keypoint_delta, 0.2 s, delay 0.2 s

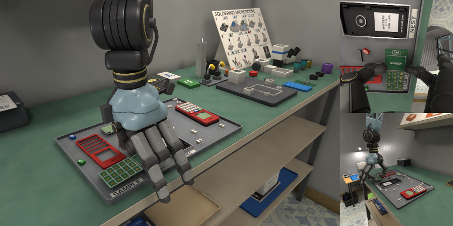R -59 322 424, 5 100 4, 66 0 -75, 41, tips 0 -35 158, 30 109 169, 0 30 160, -30 110 168. Camera 345, 0 44 90, 100 0 0

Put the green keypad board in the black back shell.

R501492504508499488492499514t500502499i500501500m500495499
